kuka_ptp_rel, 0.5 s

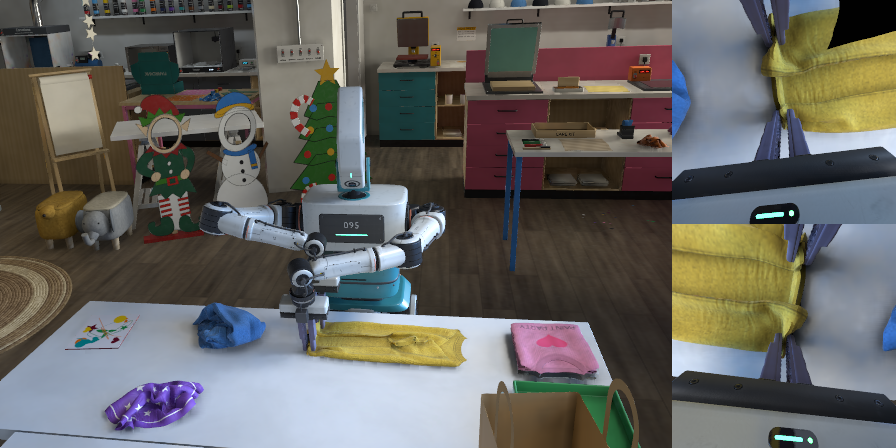R joints 110 28 -106 128 101 -75 95, 309 -83 776, 0 -1 -100, 0 -100 1, 8. L joints 94 -7 -95 59 107 -92 -114, 439 -87 780, -20 0 -98, 0 100 0, 11. Torso joints 196. Base. Camera 1930 280 1725, -92 -17 -35, -17 99 -4

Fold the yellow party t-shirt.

R: PTP_REL {A1 0.06, A2 -0.24, A3 0.16, A4 -0.01, A5 0.15, A6 -0.04, A7 0.22}
R: GRIP(6.6)
L: PTP_REL {A1 -0.07, A2 -0.15, A3 0.05, A4 -0.73, A5 0.11, A6 -0.51, A7 -0.57}
L: GRIP(5.1)
